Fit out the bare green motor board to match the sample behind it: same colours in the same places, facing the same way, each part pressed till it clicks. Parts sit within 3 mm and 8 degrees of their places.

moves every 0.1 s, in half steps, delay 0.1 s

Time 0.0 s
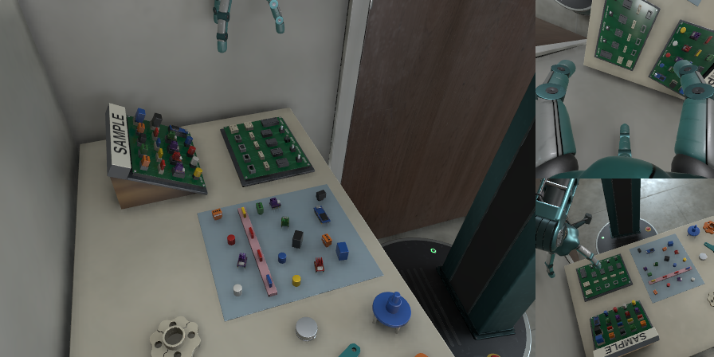C542 R488583458500600500401500485148t500416653i573542653m427542653e531505437

hold
R500494500
R500482500e500482500
R500464500e500464500
R500450500e500446500
R502444499e498444501
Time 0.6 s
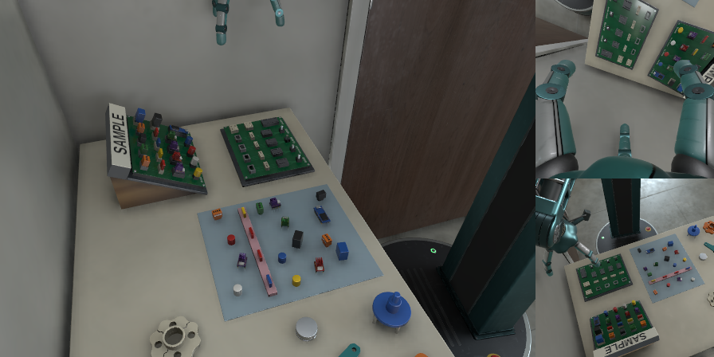C542 R488577458500600500401500485148t500416653i573542653m427542653e531498437

R502446499e500448500
R502452499e500454500
R500458500e500456500
R500468500e502472499
hold
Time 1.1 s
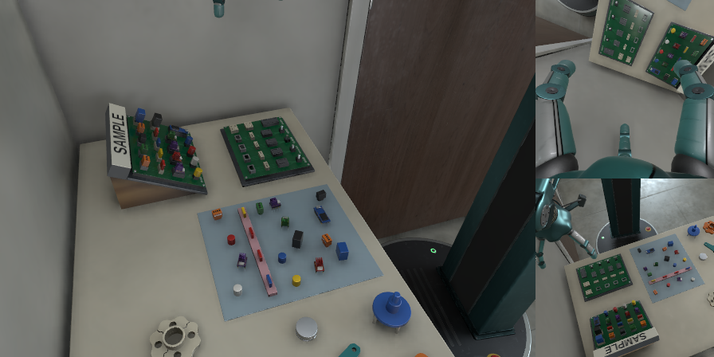C542 R488565458500600500401500485148t500416653i573542653m427542653e531486437

hold
hold
hold
hold
R492500502494492506500t500503500i498499500m502499500
R492500502492490507500t500508500i493496500m507496500
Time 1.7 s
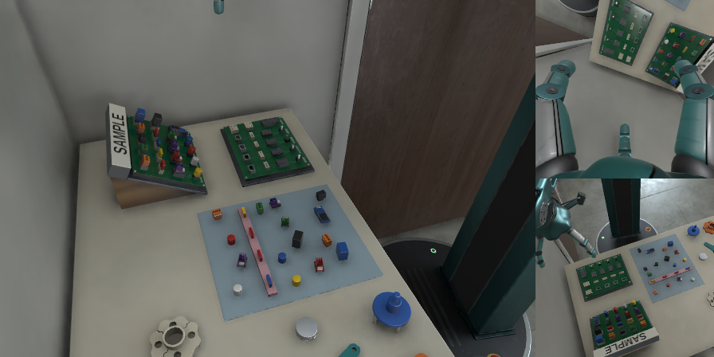C542 R488565458500600500401500485148t500416653i573542653m427542653e531486437

Rt500512500i490494500m510494500
Rt500510500i491495500m510495500
Rt500508500i491495500m509495500
Rt500505500i491495500m509495500
Rt500505500i497498500m503498500
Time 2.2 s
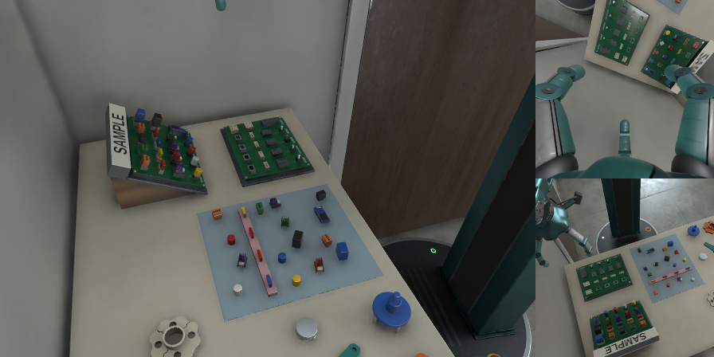C542 R487565458497600497402496481121t500431653i559534653m441534653e531485438

Rt500506500i497498500m503498500
Rt500499500i496498500m504498500
Rt500509501i481489500m519489500
Rt500501500i498499500m502499500
R498500501497498502500t500503500i498499500m502499500
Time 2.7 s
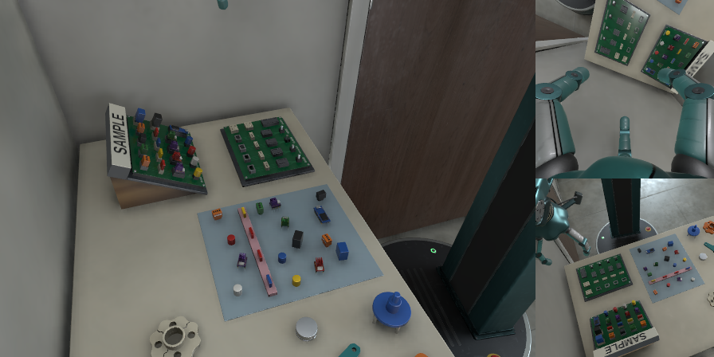C542 R487565458497600497402496481096t500438653i546527653m454527653e531485438

R492500502491492505500t500499499i508505499m492505499
R493500504491492505500
hold
hold
hold
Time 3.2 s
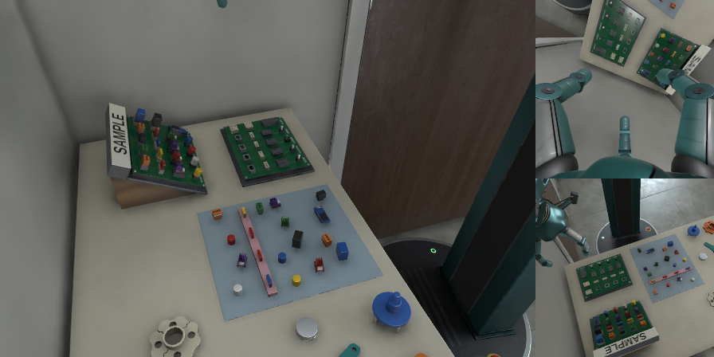C542 R486565458495600492403493477106t500439653i553531652m447530652e532486439

hold
R499500498
R498504497501498502500
R495514491501496502500
R494522485501492502500
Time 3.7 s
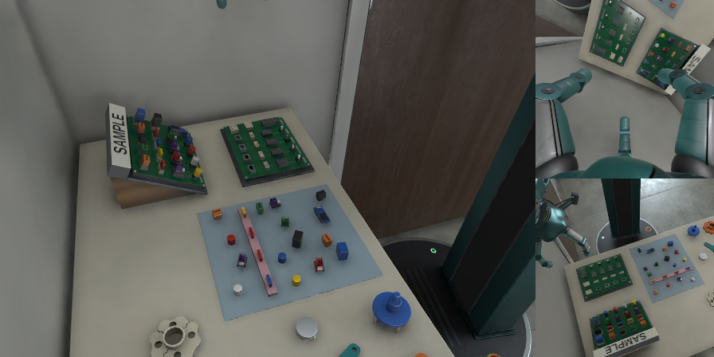C542 R486566457494600492403492476106t500439653i553531652m447531652e532486439

R492534477503490501500
R490540471504486502500
R491552464502484503500e507562471
R492558458502480503500e514572464
R497566451505478504500e518590460
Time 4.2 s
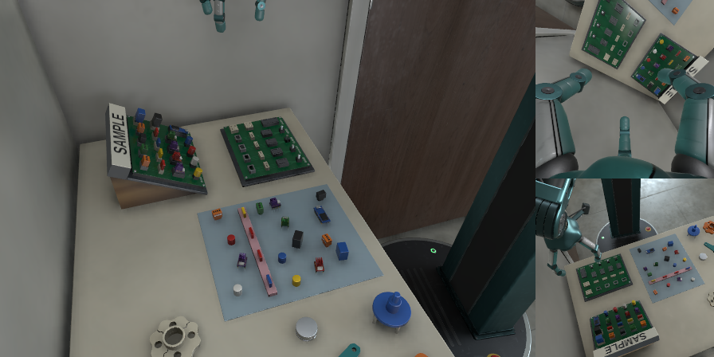C542 R484577450493600493407491464106t500439653i553531652m447531652e533500432

R502568446505476504500e525586456
R509574439503476505500e533592453
R516574436504474507500e544596452
R527574434506472506500e555598450
R539572434506470506500
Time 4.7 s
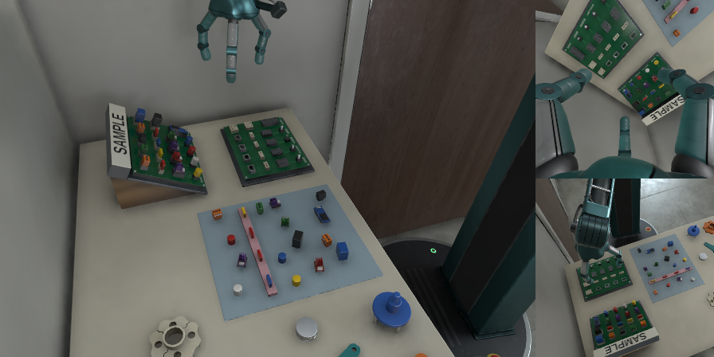C542 R488598433490599496420489441106t500439653i553531652m447531652e542523420

R548568434506470506500
R557562435506470506500
R565556440506470506500
R573550447505470504500
R579540453505470504500
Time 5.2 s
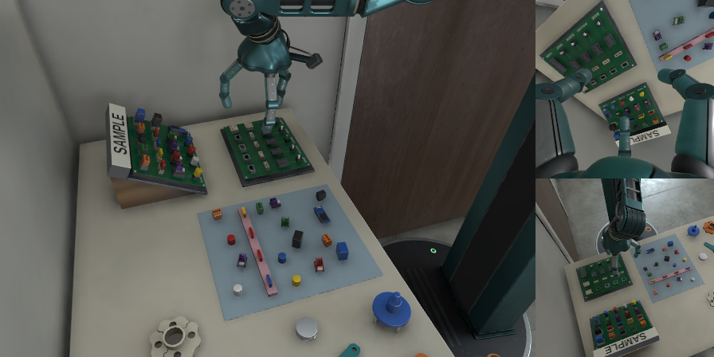C542 R502611419487599497437489423106t500439653i553531652m447531652e564545410

R584532457505472504500
R584524466506474506500
R584516473505474504500
R580510480505476504500
R574504485505478504500
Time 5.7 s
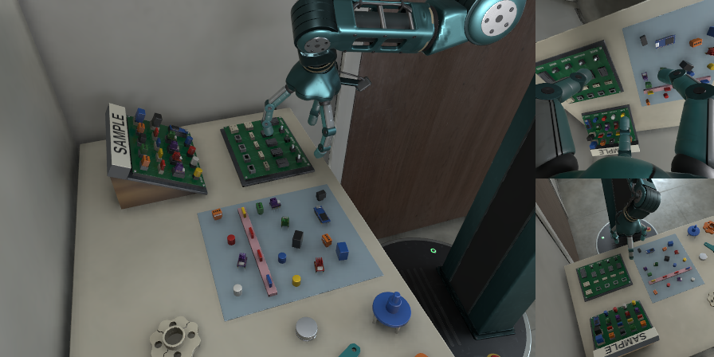C542 R523616410483599499457491410106t500439653i553531652m447531652e590557408

R569500488504480502500
R561494493504484502500
R553494495503486501500
R543494499501488502500
R534494499501490502500
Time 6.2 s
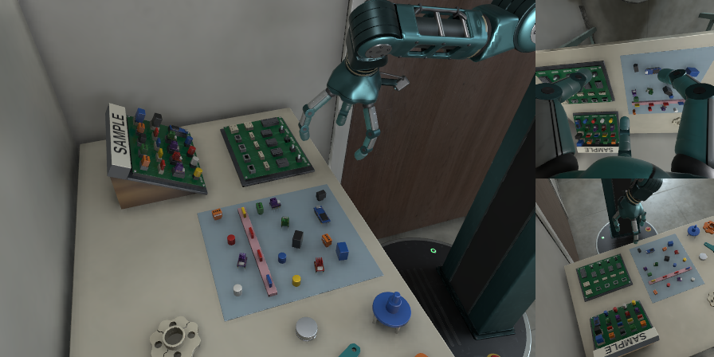C542 R538615409481598499471493405106t500439653i553531652m447531652e607560411

R523494501501494502500
R512498500
R504500500
hold
hold
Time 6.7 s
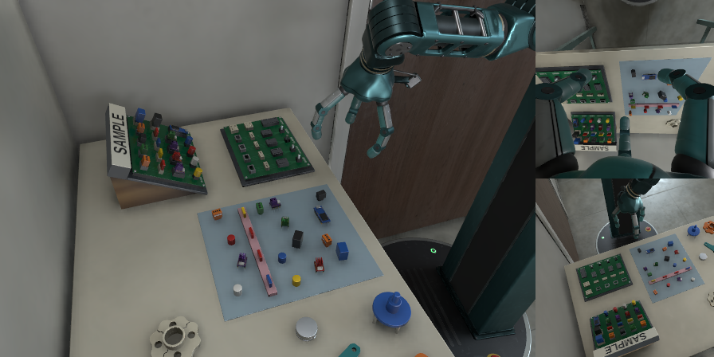C542 R541615409480598499473493404106t500439653i553531652m447531652e611560412

B500500498
B500500488
B500500472
B500500460
R499500503 B500500462
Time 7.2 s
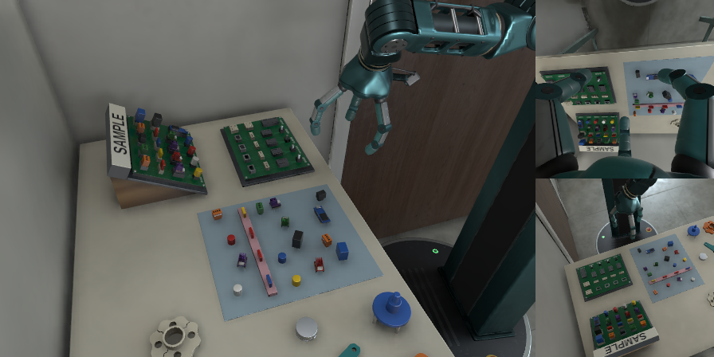C542 R541615414480598500467493406106t500439653i553531652m447531652e611560413

B500500476
B505500491
R501500497 B516500496
R498500497 B531500493
B545500487
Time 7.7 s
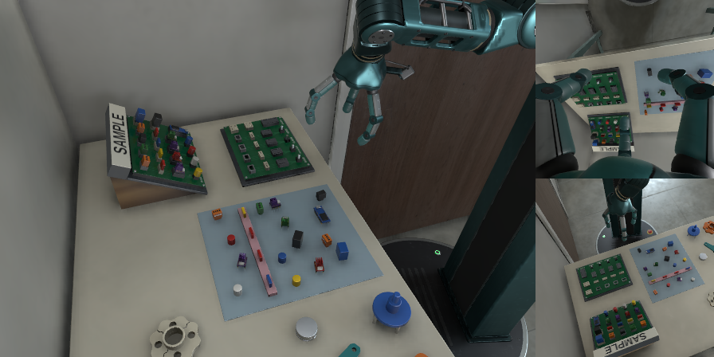C542 R536614419479598501462493408106t500439653i553531652m447531652e605560414

B555499484
B562499481
B564499481
B561499483
B555499484
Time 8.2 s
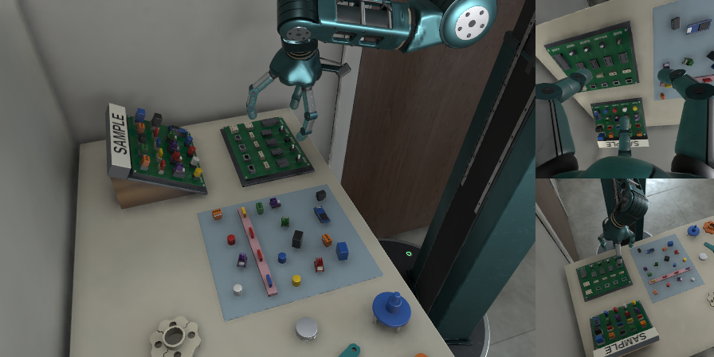C542 R505615425480598502457493410106t500439653i553531652m447531652e574560416

B544499487
B531500491
B516500496
hold
hold
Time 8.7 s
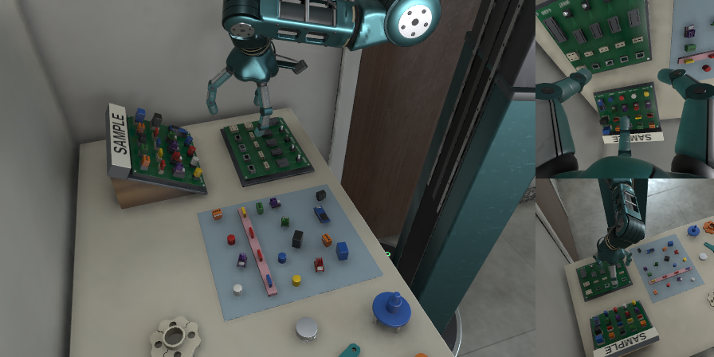C542 R491615428481598503454493411106t500439653i553531652m447531652e560560417

hold
hold
hold
R496502477498516513500t500503500i499499500m501499500
R500502452493534527500t500509500i494496500m506496500
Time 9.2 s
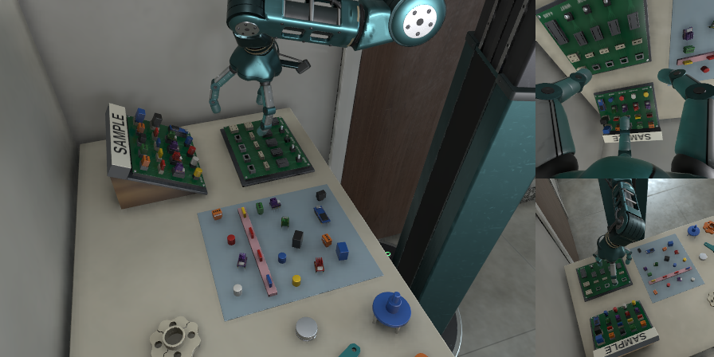C542 R491615427477597503451491413106t500439653i553531652m447531652e561560417

R508500429483546535500t500513500i489494500m511494500
R511498413474550535500i489494500m511494500
R515500402466552529500i489494500m511494500
R517502396460550518500t500504500i490494500m510494500
R523502395456544507500t500509500i490494500m510494500
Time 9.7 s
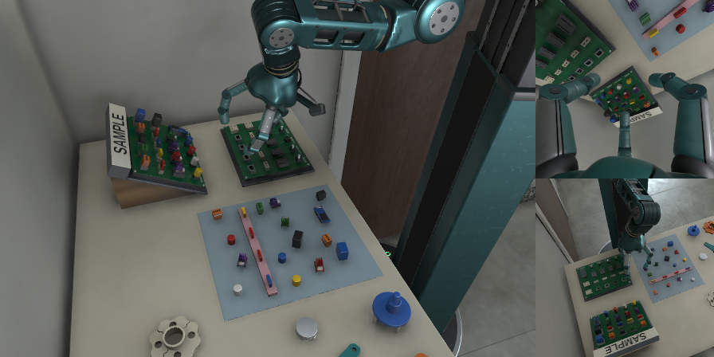C542 R494615404453588498426459447074t500452653i539522652m462522652e569560420

R530500395455538498500t500512500i490494500m510494500
R541500398458536487500t500512500i490494500m510494500
R550498402460536479500t500512500i490494500m510494500
R558498407464538472500t500512500i490494500m510494500
R561498410468540468500t500512500i490494500m510494500
